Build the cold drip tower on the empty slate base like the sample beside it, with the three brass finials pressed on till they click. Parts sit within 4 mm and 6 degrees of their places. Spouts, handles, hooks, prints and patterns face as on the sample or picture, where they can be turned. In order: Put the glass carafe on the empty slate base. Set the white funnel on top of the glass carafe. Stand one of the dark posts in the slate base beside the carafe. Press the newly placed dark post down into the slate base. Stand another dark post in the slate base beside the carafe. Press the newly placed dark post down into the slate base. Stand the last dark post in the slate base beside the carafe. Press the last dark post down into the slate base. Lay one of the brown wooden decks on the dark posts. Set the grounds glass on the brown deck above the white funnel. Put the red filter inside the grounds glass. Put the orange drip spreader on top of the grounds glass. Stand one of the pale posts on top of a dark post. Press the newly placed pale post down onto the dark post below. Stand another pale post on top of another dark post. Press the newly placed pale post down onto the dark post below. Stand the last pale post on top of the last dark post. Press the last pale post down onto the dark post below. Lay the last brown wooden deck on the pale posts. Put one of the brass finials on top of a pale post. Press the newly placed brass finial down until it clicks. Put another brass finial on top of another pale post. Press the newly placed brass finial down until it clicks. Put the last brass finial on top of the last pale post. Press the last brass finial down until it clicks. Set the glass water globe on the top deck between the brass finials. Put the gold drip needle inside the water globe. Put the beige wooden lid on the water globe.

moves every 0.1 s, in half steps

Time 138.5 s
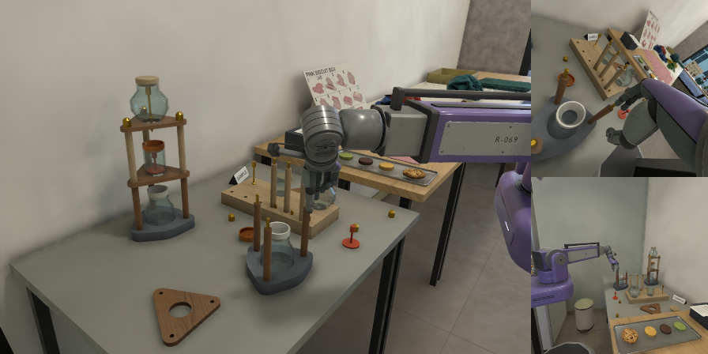C523 R531604447500600502520498598045t514518622i523578623m506577622r492531578l482532570e554556422

R503504503i501499500
R501500501
R500496503
R500492503i500500501
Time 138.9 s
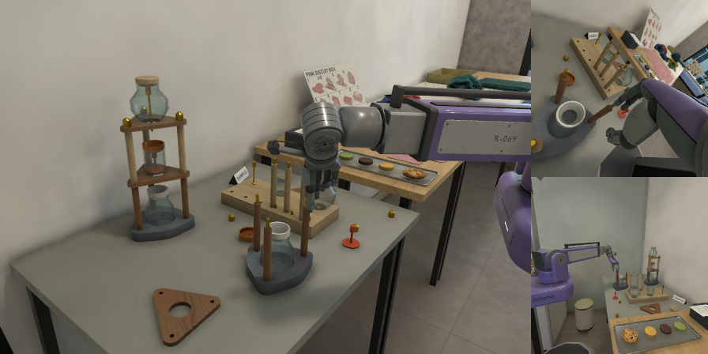C523 R531603447500600501520499598044t514518622i524577623m506577622r492531578l482532570e554555423

R501490501
R501492501
hold
hold
Ri499500499
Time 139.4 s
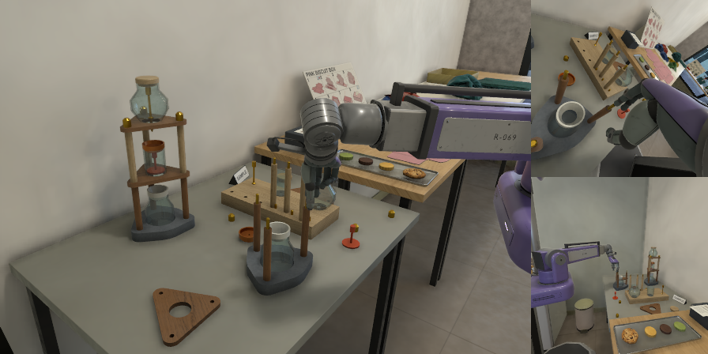C523 R531602447500600500520500598044t514518622i524577624m506577622r492531578l482532570e554553423

hold
hold
hold
R503488503
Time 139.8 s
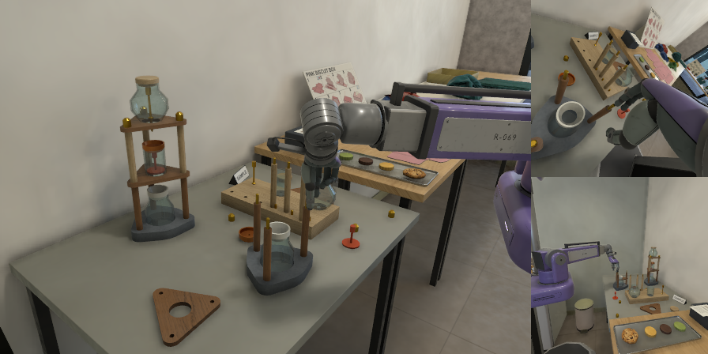C523 R531602447500600500520500598044t514518622i523577623m506577622r492531578l482532570e554553423

R503476506
R505466524500496500500
R506464546500492500500
R509466573501490501500
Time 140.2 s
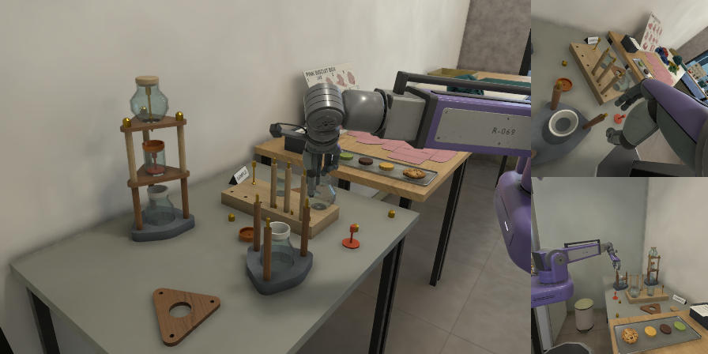C523 R532595453500600500517500599044t514518622i523577623m506577622r492531578l482532570e556549427

R511468594501488501500
R513474607501486501500
R513478613501486501500
R513486616503486500500
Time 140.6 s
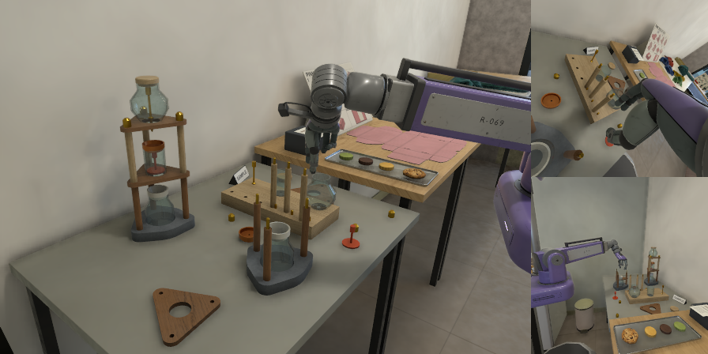C523 R534591474500600500508500600044t514518622i523577623m506577622r492531578l482532570e561545443

R513494618503486500500
R513502618503486500500
R513510616501488501500
R512520614501490501500
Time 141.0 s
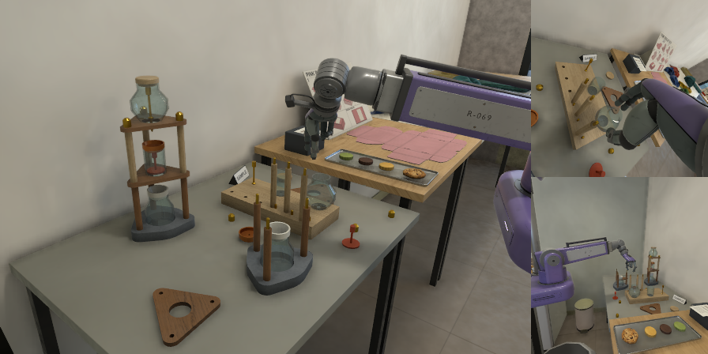C523 R537592497500600500498500600044t514518622i523577623m506577622r492531578l482532570e565545461

R513530610501490501500
R513538610503490500500
R513544607503490500500
R511552603503490500500
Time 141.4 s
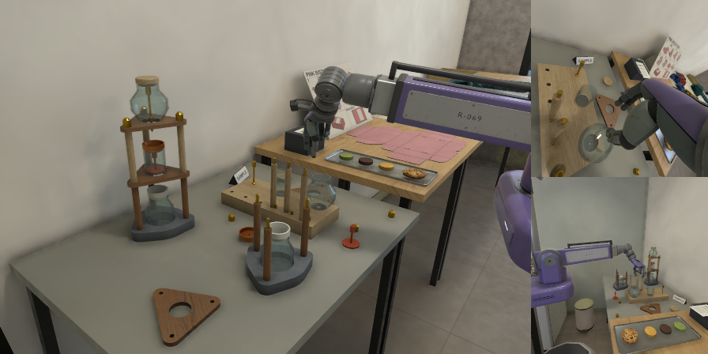C523 R539599519500600501491499600044t514518622i523577623m506577622r492531578l482532570e568551479

R512558599501490501500
R511560592501490501500
R510560580501490501500
R508554568501490501500
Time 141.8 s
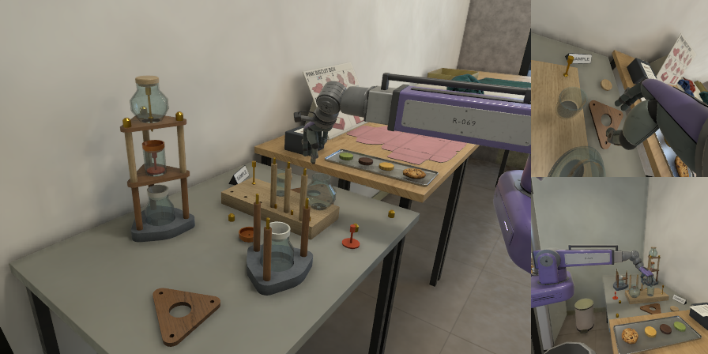C523 R542611536500600501484499599044t514518622i523577623m506577622r492531578l482532570e571560494

R508548553501490501500
R508552553501486501500
R508566562501484501500
R508576568501480501500
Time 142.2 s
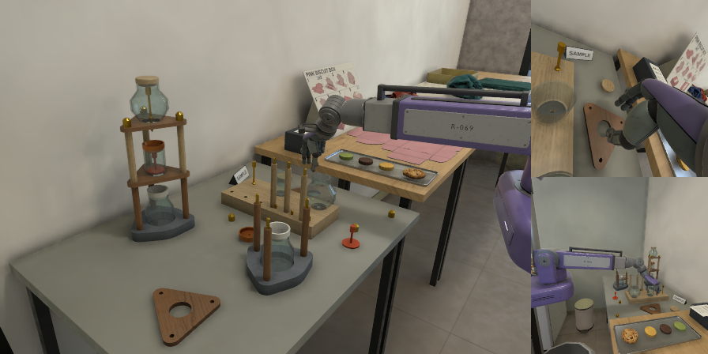C523 R543623548500600501475499597044t514518622i523577623m506577622r492531578l482532570e573569505

R508584568501476501500
R509578558501476501500
R507568545501480501500
R504550525500488500500
